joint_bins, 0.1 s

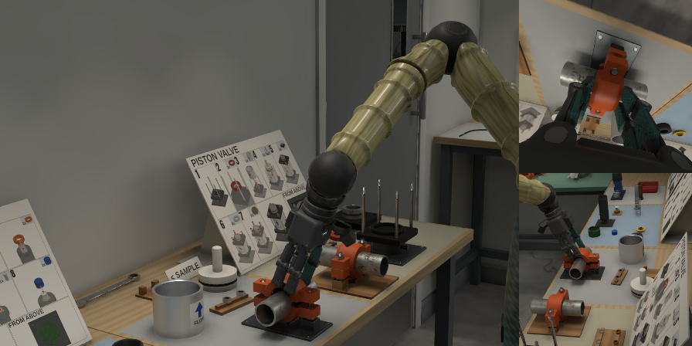R joints 139 43 47 134 89 64 -83, 602 -168 106, 36 -8 -93, 25 97 1, 46. Torso joints 505. Camera 169 1319 683, 31 -92 -23, -95 -31 -2

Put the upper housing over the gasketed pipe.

127 127 128 128 127 128 129 82 128
